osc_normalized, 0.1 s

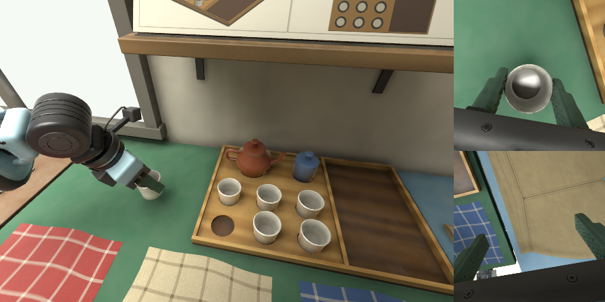R 383 -484 1026, 0 0 -100, 0 -100 0, 110. L 505 250 854, 37 -22 -90, -51 -86 0, 54. Base. Head 12 40. Camera 231 17 1204, 75 15 -64, 20 -98 0

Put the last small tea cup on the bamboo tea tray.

[0.000, 0.000, 0.000, 0.000, 0.000, 0.000, -1.00, -0.060, -0.124, -0.002, -0.002, 0.007, -0.016, 0.06, 0.000, 0.000, 0.000, 0.000, 0.000]
